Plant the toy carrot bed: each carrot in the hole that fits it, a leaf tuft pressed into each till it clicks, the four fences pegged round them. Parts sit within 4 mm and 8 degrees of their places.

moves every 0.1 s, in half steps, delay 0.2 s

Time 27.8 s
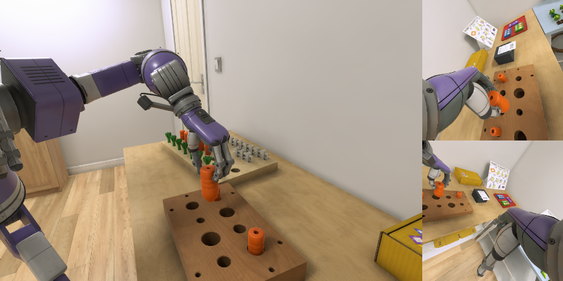C519 R422527322500600500584500445096t515488623i521606624m504606625r487607622e379477264 L496557357500600501419499559032t515477624i524430625m506431625r490458556e449500444

L499498448
L501498475
L500500493
hold
hold
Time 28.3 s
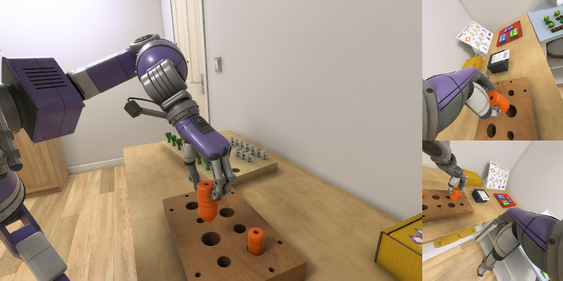C519 R422527322500600500584500445096t515488623i521606624m504606625r487607622e379477264 L496557343500600500421500561032t515477624i524430625m506431625r490458556e455491428

hold
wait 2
L502520501
L502540501502500501500
L503556499503500502500
L503558499
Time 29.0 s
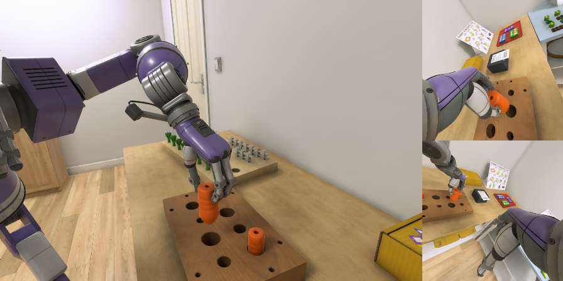C519 R422527322500600500584500445096t515488623i521606624m504606625r487607622e379477264 L496559343500600500421500561032t515477624i524430625m506431625r490458556e456492428

L500554500
L499550502
L498544499
L500536500
L500520500
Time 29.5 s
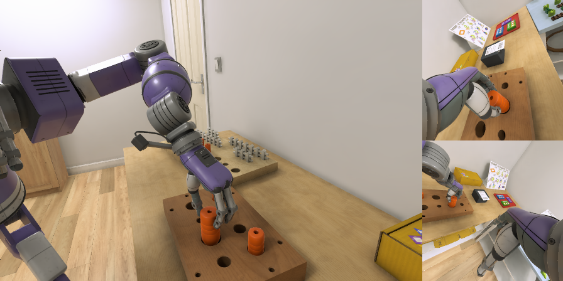C519 R422527322500600500584500445096t515488623i521606624m504606625r487607622e379477264 L496574343499600502421498561032t515477624i524430625m506431625r490458556e459496425

L500508500
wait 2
Lt500493499i500503500m500504499
Lt500499500i500500501m500501500
Lt500501500i500499500m500499500
Lt500501500i500498500m500498500
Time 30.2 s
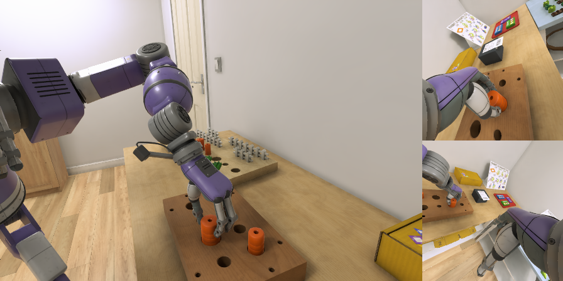C519 R422527322500600500584500445096t515488623i521606624m504606625r487607622e379477264 L496578343499600502421498561032t515477624i524430625m506430625r490458556e460498424

Lt500502500i500498500m500498500
Lt500502500i500497500m500497500
Lt500504500i500497500m500497500
Lt500503500
Lt500501500i500498500m500497500r500501504
Lr500501505
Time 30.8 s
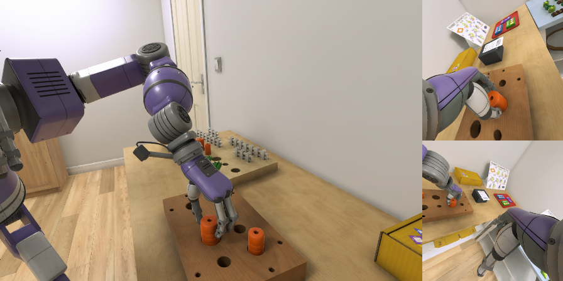C519 R422527322500600500584500445096t515488623i521606624m504606625r487607622e379477264 L496578343499600502421498561041t515482624i524426626m506426626r490458556e460498424

Lr500501505
Lr500501505
Lr500501505
hold
L500488500
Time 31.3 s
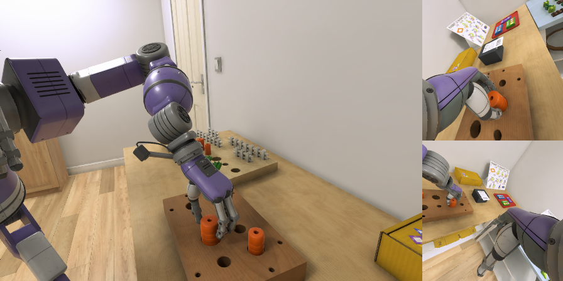C519 R422527322500600500584500445096t515488623i521606624m504606625r487607622e379477264 L496578343499600502421498561043t515482624i524424626m506424626r490459563e460498424

L500466500
L499440509t500495500i500506500m500506500
L500416523
L498426557502498501500i500506500m500506500e466502568
L497460601500494500500t500499500i500502499m500501499e452542602
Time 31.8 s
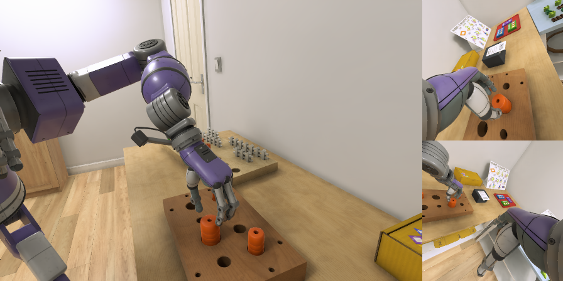C519 R422527322500600500584500445096t515488623i521606624m504606625r487607622e379477264 L496568344499600501421499561039t515480624i524427626m506426626r490460566e458495426

L498492630500492500500t501496499i500503499m500503499
L496504638500492500500t500499500i500501500m500501500
L494506637500492500500t500498500m500501500
L496508638500492500500t500494499i499503499m500503499r500500498
L496508638502492501500t500499500i500499500m500501500r500500501e416642542
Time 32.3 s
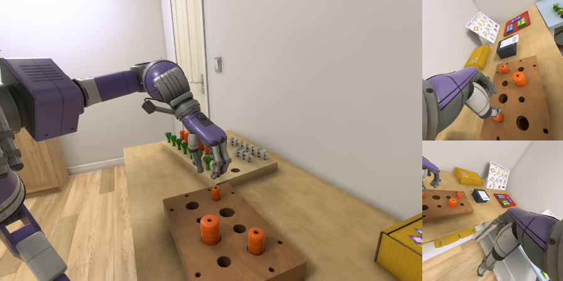C519 R422527322500600500584500445096t515488623i521606624m504606625r487607622e379477263 L495561374500600501417500556030t515476624i524432625m506431625r490460566e444508452

L496510641502492501500i500499500m500499500r500500501
L495508642502492501500m500498501r500500501
L495508642502492501500
L497508643503490502500
L497506643503490499500
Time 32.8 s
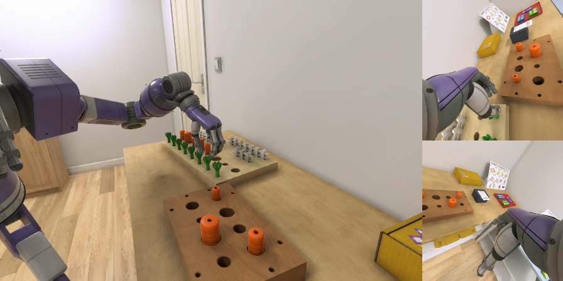C519 R422527322500600500584500445096t515488623i521606624m504606625r487607622e379477263 L494562406500600499414500551028t515475624i524431625m506431625r490460566e421544463

L495506642503492499500
L495506642502492501500
L498506634502492501500
L497504620502492501500
L498504599502492501500
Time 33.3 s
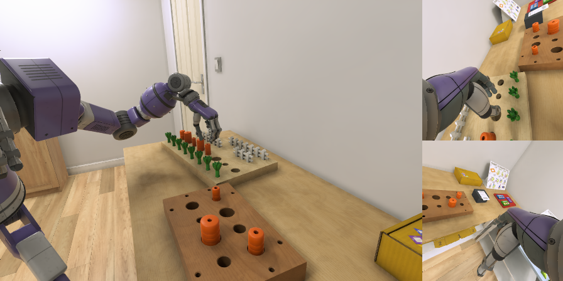C519 R422527322500600500584500445096t515488623i521606624m504606625r487607622e379477263 L493564446500600499410501544029t515475624i524431625m506431626r490460566e410553463

L499502574
L499500544503496499500
L500500519
hold
hold
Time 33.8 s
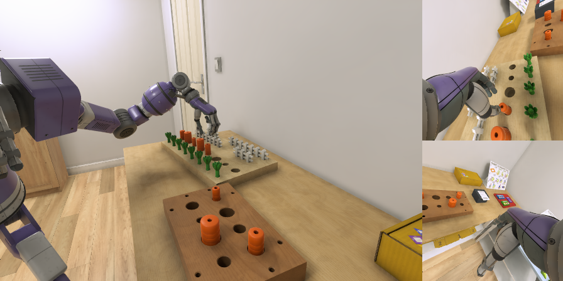C519 R422527322500600500584500445096t515488623i521606624m504606625r487607622e379477263 L492565466500600499408501540029t515475624i524431625m506431626r490460566e409552464

hold
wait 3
L500520500
L500540500
L502554501
L502558501t500498500i500502500m500503500e482516496
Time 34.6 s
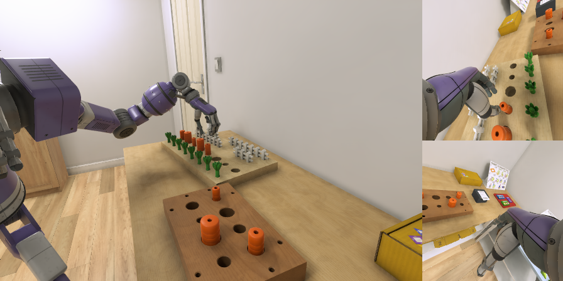C519 R422527322500600500584500445096t515488623i521606624m504606625r487607622e379477264 L492566466500600500408500540029t515475624i524431625m506431626r490460566e408552464

L500556500t500496500i500504500m500506500
L500542500t500496500i500504500
L500522500t500496500i500504500m500506499
Lt500497500i500504500m500506499
Lt500501500i500505500m500503500
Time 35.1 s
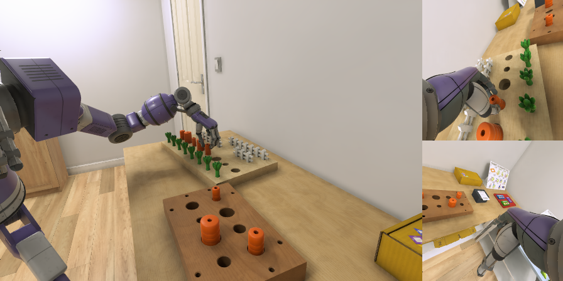C519 R422527322500600500584500445096t515488623i521606624m504606625r487607622e379477264 L493579466500600500408500540023t515473624i524434625m506435626r490460566e405557463

Li500503500m500499500
Lt501494498i500501499m500501499
Lt501487497i499502499m500504498r500500497
L500498500t501492498i499501499m500503499
L500478500t500493499i499503499m500504499r500500497
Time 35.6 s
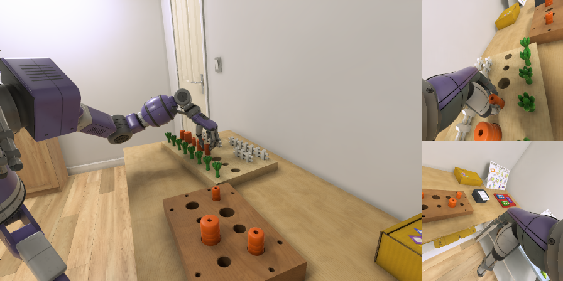C519 R422527322500600500584500445096t515488623i521606624m504606625r487607622e379477264 L493581466500600500408500540019t515473624i524438625m506438625r490460566e405557463

L501454498t500492498i499505498m499505498r500500497
L500428493
L500410481t501491498r500500497
L503406453r500500497
L507414423502502501500i500504499
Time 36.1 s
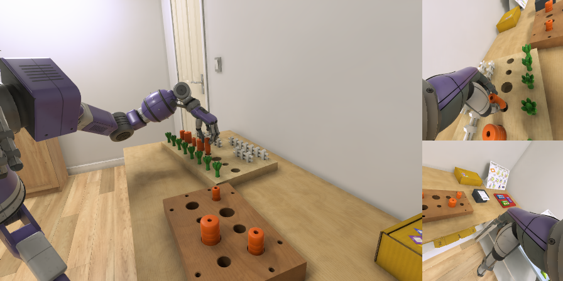C519 R422527322500600500584500445096t515488623i521606624m504606625r487607622e379477264 L493572466500600500408500540017t515470624i523438625m506439625r490460561e406554464

L510444396500504500500r500499497
L509474377500506500500t501489497i499505499m500505498
L508494371499506502500t501488497i499506499
L508502367499506502500t501487496i499507498m500506498r500499499
L510506368498504499500i499507498
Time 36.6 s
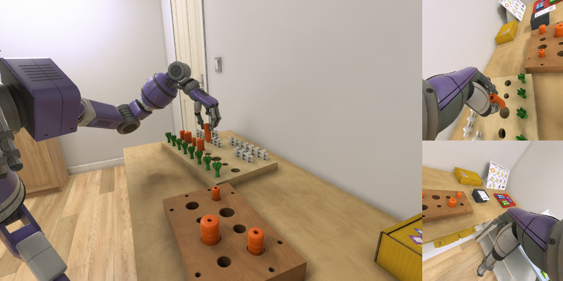C519 R422527322500600500584500445096t515488623i521606624m504606625r487607622e379477264 L494554444500600501409500542017t515470624i524437625m506439625r490459557e414547465

L508506367498504499500r500498499
L509504370498504499500
L510506368498506499500
L511506366
L510504368497504501500
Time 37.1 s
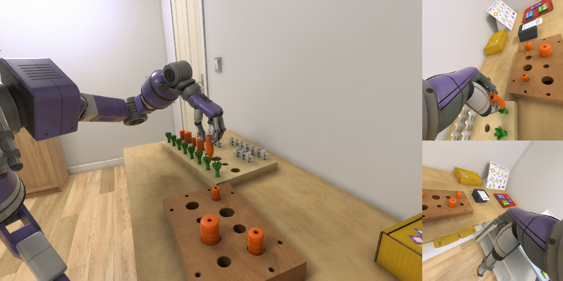C519 R422527322500600500584500445096t515488623i521606624m504606625r487607622e379477264 L496555409500600501411499546016t515469624i524437625m506439625r490457556e424538463

L510504368497504501500
L510506368498506499500e574380433
L510506368e572392413
L510506368498504499500e567410398
L511502366498504499500
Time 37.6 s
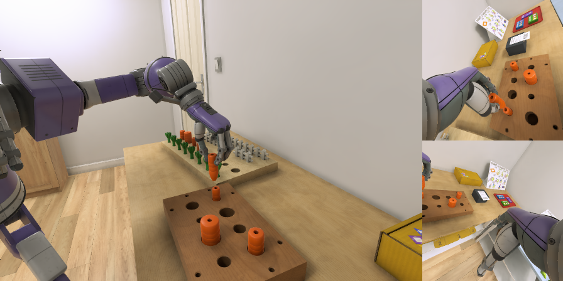C519 R422527322500600500584500445096t515488623i521606624m504606625r487607622e379477264 L499556377499600501413499549016t515469624i524437625m506439625r490457556e443510453

L511504371498506499500
L510504384
L508502397497504498500
L508500425
L506500448
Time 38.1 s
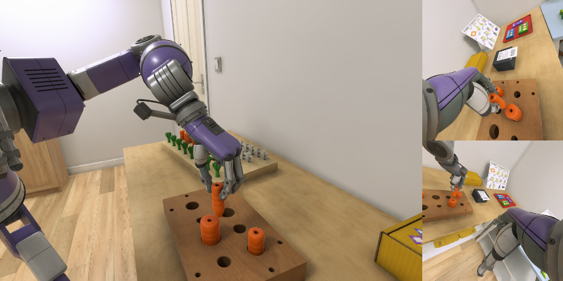C519 R422527322500600500584500445096t515488623i521606624m504606625r487607622e379477264 L501558340499600501415499553016t515469624i524437625m506439625r490457556e458491423

L502500473t500490497m500505498
Lt500493498i499505498m500504498
hold
L502500501
Lt501491498i499504499m501503499
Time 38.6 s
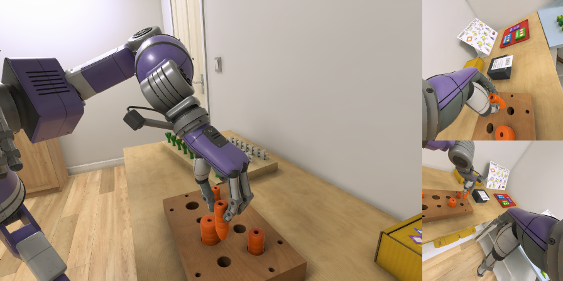C519 R422527322500600500584500445096t515488623i521606624m504606625r487607622e379477264 L502558328500600500416500554016t515470624i524438625m506439625r490457556e460489412

hold
hold
L502522501501500503500
L502544501500500504500
L502560501500500504500
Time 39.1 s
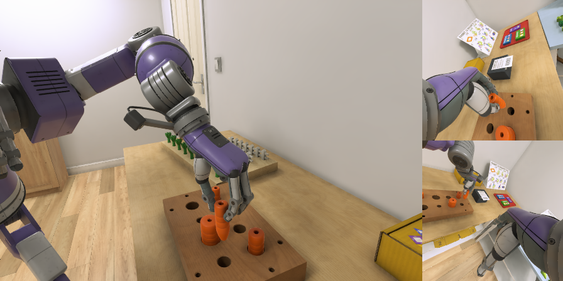C519 R422527322500600500584500445096t515488623i521606624m504606625r487607622e379477264 L502558328500600500416500554017t515470624i524437625m507439625r490457556e461489412

L502564501
L500560500499500502500
L500554500e510530495
L502546501
L502538501
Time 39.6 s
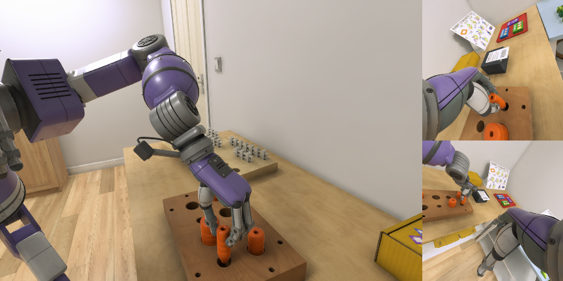C519 R422527322500600500584500445096t515488623i521606624m504606625r487607622e379477264 L502572328497600500416498554017t515470624i524437625m507439625r490457556e463495409

L500522500
hold
hold
L500500500t501494499i499504499m500503499
Lt500498500i500501500m500501500
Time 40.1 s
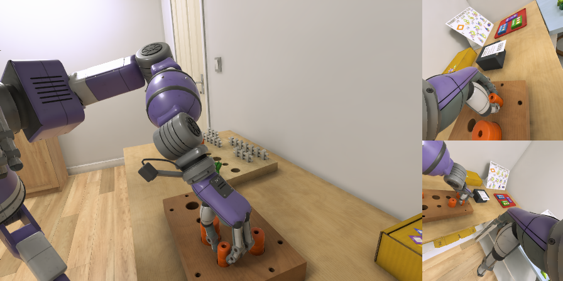C519 R422527322500600500584500445096t515488623i521606624m504606625r487607622e379477264 L502580328497600500416498554017t515470624i524437625m507439625r490457556e465499408

Lt500501500i500499500m500499500
Lt500501500i500498500m500498500
Lt500502500i500498500m500498500
Lt500502500i500497500m500497500
Lt500503500i500497500m500497500
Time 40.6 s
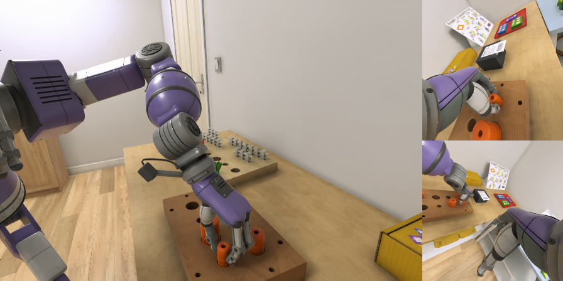C519 R422527322500600500584500445096t515488623i521606624m504606625r487607622e379477264 L502580328497600500416498554020t515472624i524436625m507438625r490457556e465499408

Lm500495500r500501502
Li500498500r500501505
Lr500501505
Lr500501505
Lr500501505
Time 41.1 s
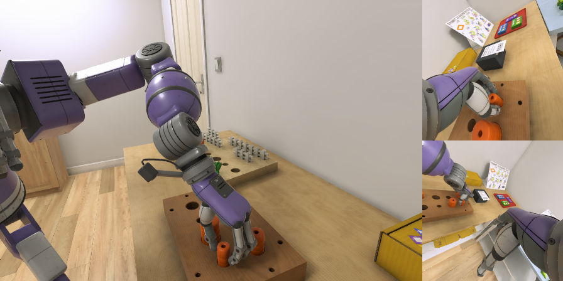C519 R422527322500600500584500445096t515488623i521606624m504606625r487607622e379477264 L502580328497600500416498554027t514475624i524432625m507432625r490457558e465499408

L500496500r500501504
L500476500r500501503
L501452503t501503500i500497500m499497500r500501502
L498428515t501505500i500495500m499495500
L495418535
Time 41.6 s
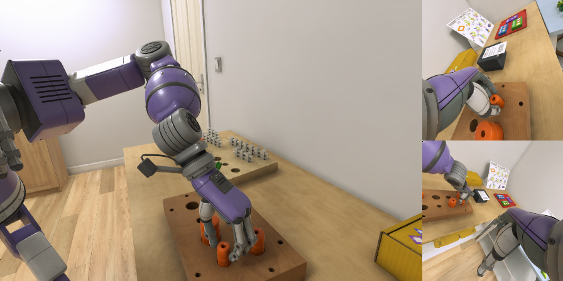C519 R422527322500600500584500445096t515488623i521606624m504606625r487607622e379477264 L502577329497600500416498554028t514475624i524432625m507431625r490459565e464498408

L490442578500496500500
L486482616502492501500
L484502633502490501500
L484506638501492498500e442566633
L482508637501492498500
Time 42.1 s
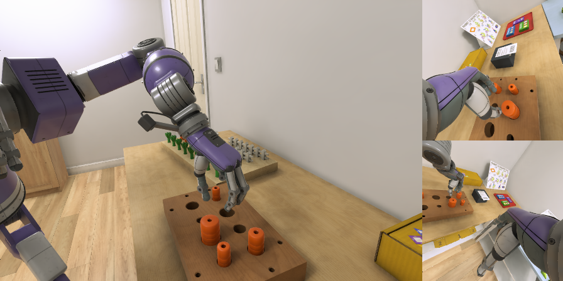C519 R422527322500600500584500445096t515488623i521606624m504606625r487607622e379477263 L501563344497600499414498551038t515480624i524427625m506427625r490460566e458494426

L484510638502492501500
L483512640502490501500
L482510637502490501500
L483508635502492501500
L485510641502492501500e402610530
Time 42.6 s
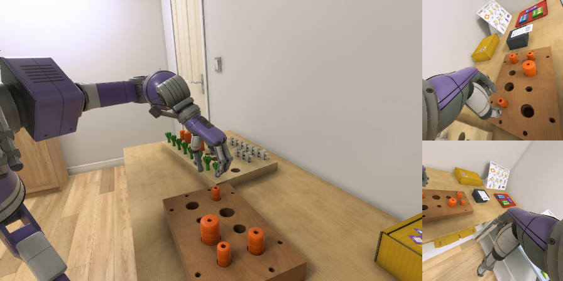C519 R422527322500600500584500445096t515488623i521606624m504606625r487607622e379477263 L496565384498600499410499543038t515480624i524427625m506427625r490460566e438519458

L485510641503492499500
L484510642504490500500
L484508638503490499500
L485508641502490501500
L484508642502490501500
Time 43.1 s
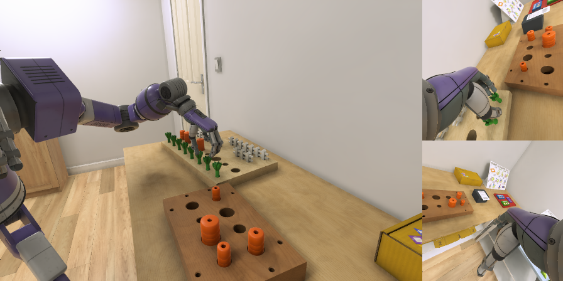C519 R422527322500600500584500445096t515488623i521606624m504606625r487607622e379477263 L491567420499600499407499537038t515480624i524427625m506427625r490460566e413547465

L484508642503490499500
L484508638503492499500
L484506633503492499500
L484506626502492501500
L487506607502492501500
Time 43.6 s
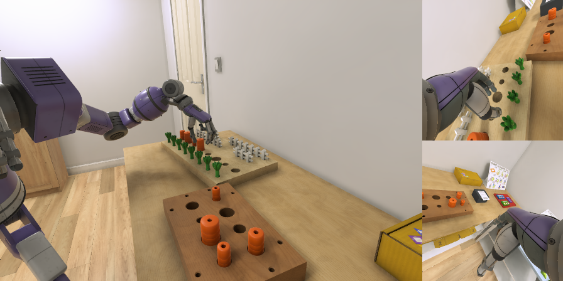C519 R422527322500600500584500445096t515488623i521606624m504606625r487607622e379477263 L487569457500600499404500529038t515480624i524427625m506427625r490460566e400554465

L492504582503494499500
L496502556503496499500
L498500527
L498500511
hold
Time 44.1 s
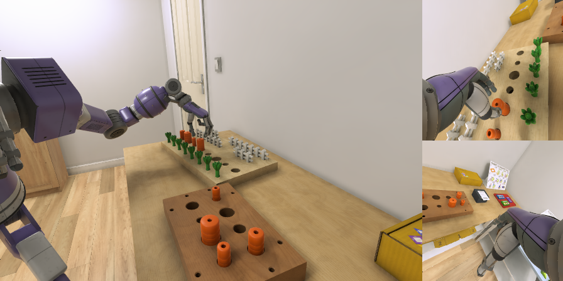C519 R422527322500600500584500445096t515488623i521606624m504606625r487607622e379477263 L484571479500600499403500524038t515480624i524427625m506427625r490460566e398552466

hold
hold
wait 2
L503518499
L503536499t500497500i500502500m500503500
L503544499t500494500i500504500m500505500
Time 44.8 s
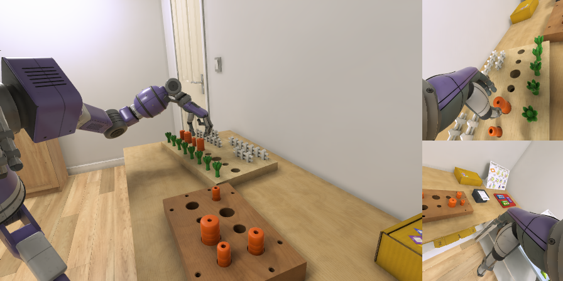C519 R422527322500600500584500445096t515488623i521606624m504606625r487607622e379477264 L484571480500600500403500524038t515480624i524427625m506427625r490460566e398552466

L500536500i500504500
L500522500t500495500i500504500m500505500
Lt500496500i500504500m500505500
Lt499500500i499500500m501500500
Lt500494499i499502500m500501499r500500499
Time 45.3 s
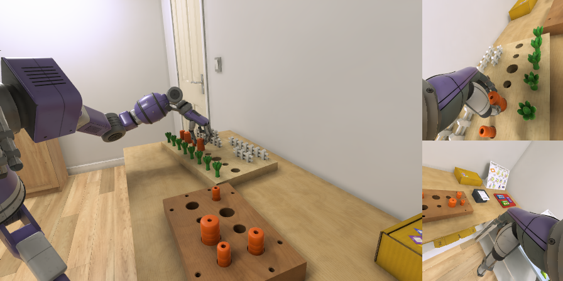C519 R422527322500600500584500445096t515488623i521606624m504606625r487607622e379477264 L485579480500600500403500524028t515475625i524431625m506432625r490460566e397555465

Lt501488497i499504499m500503498r500500497
Lt502485496i499507499m500506498
L500496500i499507498r500500497
L500478500i499509498m500508498r500500497
L501454498t501487497
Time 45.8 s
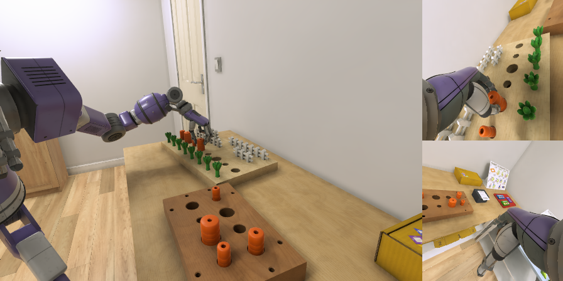C519 R422527322500600500584500445096t515488623i521606624m504606625r487607622e379477264 L485579480500600500403500524026t515473624i524431626m506432625r490460564e397555465

L499430490r500500497
L500410477i499508498r500500497
L500414453500506500500e514470511
L501432428500514500500t501485496i499507498m500506498r500499498e514476508
L500458408500526500500
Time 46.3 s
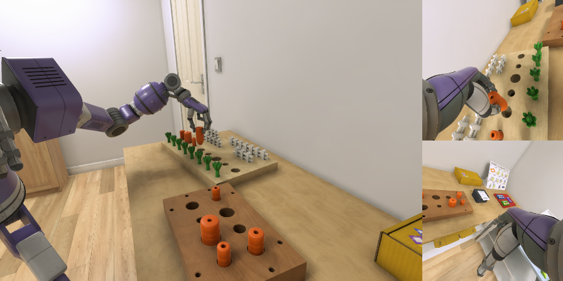C519 R422527322500600500584500445096t515488623i521606624m504606625r487607622e379477264 L485563476500600500403500525026t515474624i524432625m506434625r490460559e400551467

L500482397500536500500
L500498385499540502500r500499499
L500504376499538502500
L500506369498536499500
L498506368498536499500r500499499
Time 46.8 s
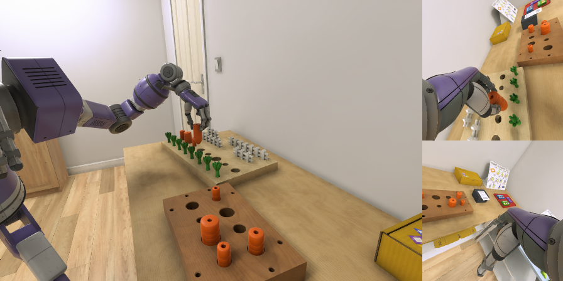C519 R422527322500600500584500445096t515488623i521606624m504606625r487607622e379477264 L484556450500600501414499550026t515473624i524432625m506433625r490458557e404548467

L498506368497536501500
L499506366497538501500
L501508367498538499500e551460496
L501506367498538499500
L499506371497536501500
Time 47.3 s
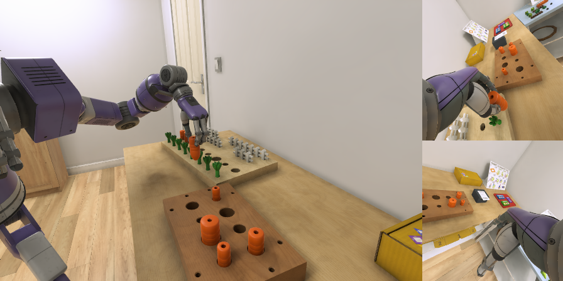C519 R422527322500600500584500445096t515488623i521606624m504606625r487607622e379477264 L484557414500600501435499576026t515473624i524432625m506433625r490457556e413544466

L501506372497534501500
L500506385498532499500
L501506402498526499500
L501504426498520499500
L502502450498514499500
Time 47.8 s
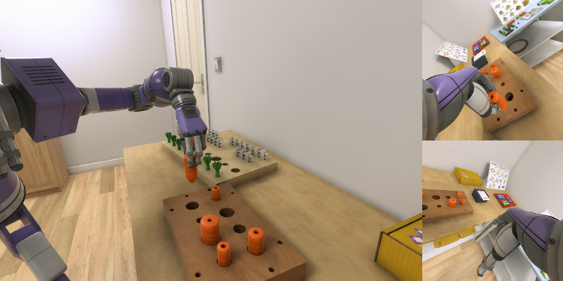C519 R422527322500600500584500445096t515488623i521606624m504606625r487607622e379477264 L484559382499600501462499593026t515473624i524432625m506433625r490457556e431528462

L501500475
L501500491498502499500
hold
L502500501
hold
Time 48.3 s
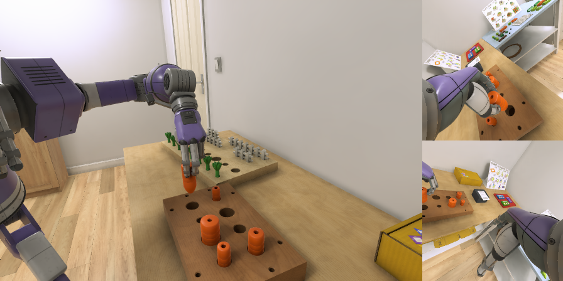C519 R422527322500600500584500445096t515488623i521606624m504606625r487607622e379477264 L484559372500600500470500595026t515473624i524432625m506433625r490457556e438518457

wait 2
L502518501497500501500
L503538502496500502500
L502550504496500502500
L501552503497500501500
L501550503
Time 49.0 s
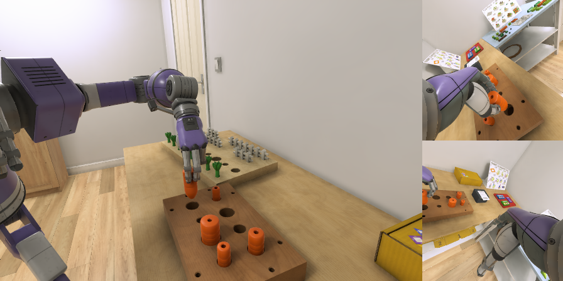C519 R422527322500600500584500445096t515488623i521606624m504606625r487607622e379477264 L484565373499600498470501595026t515473624i524432625m506433625r490457556e438519458

L502546501
L500540500
L500534500
L500522500
hold
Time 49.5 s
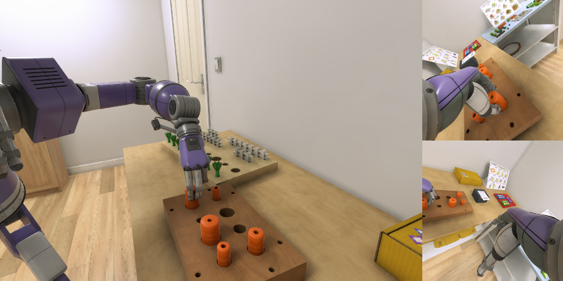C519 R422527322500600500584500445096t515488623i521606624m504606625r487607622e379477264 L484577373499600498470502595026t515473624i524432625m506433625r490457556e438521458

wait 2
Lt500493498i500503499m500503499
Lt500501500i500501500m500501500
Li500499500m500499500
Lt500501500i500498500m500498500
Lt500501500i500497500m500497500
Lt500502500i500497500m500497500
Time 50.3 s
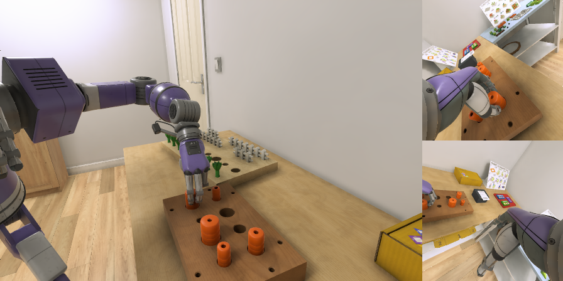C519 R422527322500600500584500445096t515488623i521606624m504606625r487607622e379477264 L484579373499600498470502595028t515475624i524431625m506433625r490457556e438520458

Lt500504500i500497500m500496500
Li500499500r500502504
Lr500503506
Lm500499500r500502508
Li499500500
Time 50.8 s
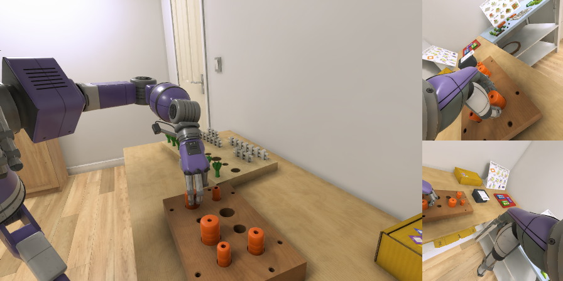C519 R422527322500600500584500445096t515488623i521606624m504606625r487607622e379477264 L484579373499600498470502595037t515479624i524427625m506428625r490458558e438520458

Lr500500504
L500488500
L500466500
L499444506500498500500t500495500i500504500m500505500r500500501
L499430518500494500500
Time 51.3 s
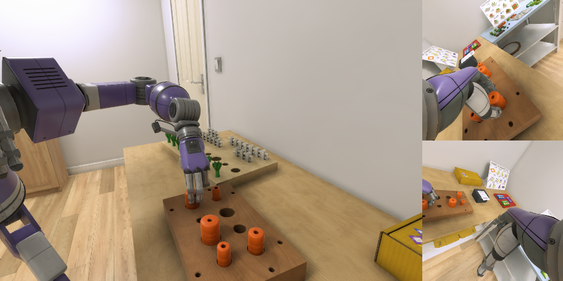C519 R422527322500600500584500445096t515488623i521606624m504606625r487607622e379477264 L484577373499600498470502595037t515479624i523427625m506427625r490460565e438521458

L498442550500486500500t500495500i500504500m500505500e462538524
L494474595500474500500t500499500m500501500e430572535
L491502626502464501500t500496499i500502500m500502499r500500499e404590538
L490508639502460501500t500499500m500502500r499500500
L490508639502460501500t500498500m500502500r500500499
